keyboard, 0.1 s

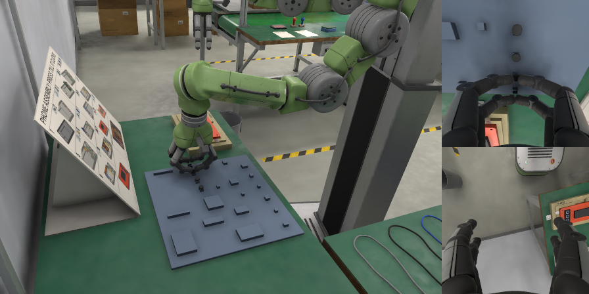R -51 324 1181, 0 100 0, 12 0 -99, 126, tips 18 -74 147, 18 74 147, -18 74 147, -18 -74 147. L -53 526 708, -5 99 12, -94 0 -35, 6, tips 18 11 131, 18 -10 131, -18 -7 130, -18 7 130. Camera 537, 2 54 84, 100 -5 0

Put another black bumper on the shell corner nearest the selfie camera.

L> x6
